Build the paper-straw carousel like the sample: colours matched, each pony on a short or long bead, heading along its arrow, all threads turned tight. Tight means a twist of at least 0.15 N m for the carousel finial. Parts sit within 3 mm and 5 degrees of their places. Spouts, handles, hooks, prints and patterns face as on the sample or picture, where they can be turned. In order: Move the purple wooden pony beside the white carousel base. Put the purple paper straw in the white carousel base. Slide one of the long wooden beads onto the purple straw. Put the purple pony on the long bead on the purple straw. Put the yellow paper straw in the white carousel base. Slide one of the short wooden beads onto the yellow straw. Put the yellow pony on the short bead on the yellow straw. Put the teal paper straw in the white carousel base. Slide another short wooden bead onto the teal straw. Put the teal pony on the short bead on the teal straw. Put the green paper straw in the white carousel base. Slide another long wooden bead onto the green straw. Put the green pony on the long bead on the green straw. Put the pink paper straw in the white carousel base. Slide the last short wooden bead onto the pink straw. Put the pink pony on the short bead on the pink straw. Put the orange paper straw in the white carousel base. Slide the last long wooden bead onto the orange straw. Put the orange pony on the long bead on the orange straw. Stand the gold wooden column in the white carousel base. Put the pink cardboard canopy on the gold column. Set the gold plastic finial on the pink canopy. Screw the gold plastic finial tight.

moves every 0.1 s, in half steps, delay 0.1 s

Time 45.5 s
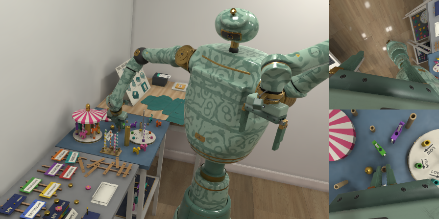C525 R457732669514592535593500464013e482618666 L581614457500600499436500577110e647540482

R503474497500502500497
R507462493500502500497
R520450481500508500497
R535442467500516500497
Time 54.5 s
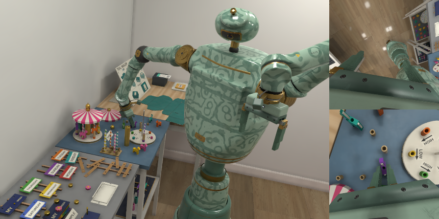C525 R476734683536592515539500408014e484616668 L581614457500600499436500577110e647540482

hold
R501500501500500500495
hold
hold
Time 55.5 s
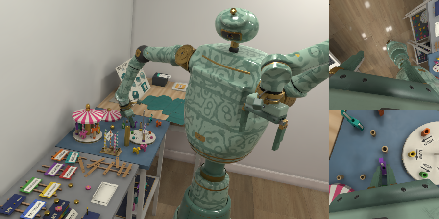C525 R476733684535592515540500408013e484615669 L581614457500600499436500577110e647540482

R503430497
R505414485500502500500
R508408471500504500500
R508412454499506499500e542436529
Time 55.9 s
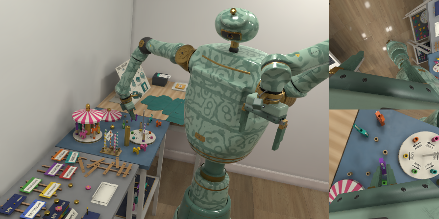C525 R477719682535592515539500408013e488603674 L581614457500600499436501577110e647540482

R510420441499508499500
R513426430499510499500
R515432425500512497500
R516442416500512497500
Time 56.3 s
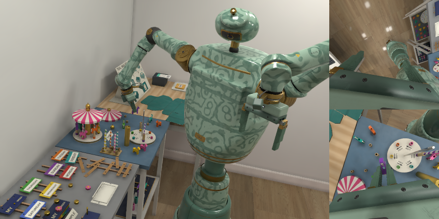C525 R478702671535593513535500406013e496591679 L581614457500600499436501577110e647540482

R517458410499512499500
R517476404499512499500
R517494404499512499500
R515508414499512499500
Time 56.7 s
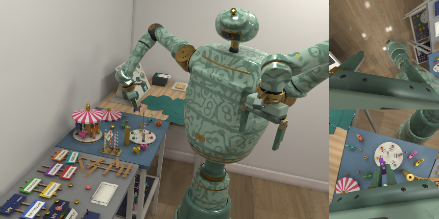C525 R482693653537592511527501404013e497588679 L581614457500600499436501577110e647540482

R512518431499510499500
R508522454
R505522476499504501500
R502516490
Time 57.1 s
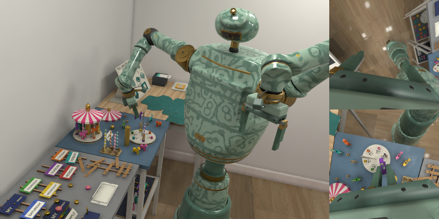C525 R484696638538592508520500402013e491594677 L581614457500600499436501577110e647540482

R500510497500500500500
R500504500
hold
hold
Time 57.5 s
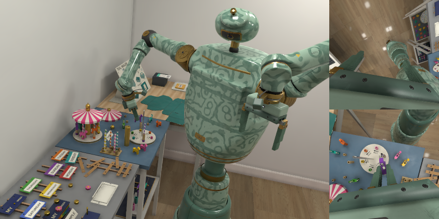C525 R484698637538592508520500402013e490596676 L581614457500600499436500577110e647540482

R518500505
R537500509
R544500511
R539500510
